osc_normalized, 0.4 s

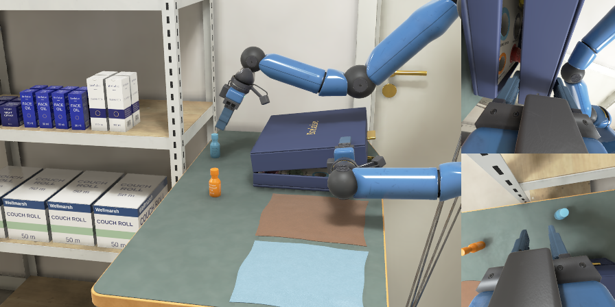R 742 -164 141, 44 2 -90, 6 -100 0, 42. L 353 -12 116, 0 -100 -1, 12 -1 99, 68. Base. Camera 310 1544 661, 22 -92 -33, -97 -23 -2

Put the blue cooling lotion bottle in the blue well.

[0.088, -0.325, -0.074, 0.004, -0.033, -0.084, 0.11, 0.000, 0.000, 0.000, 0.000, 0.000, 0.000, -0.44, 0.000, 0.000, 0.000]
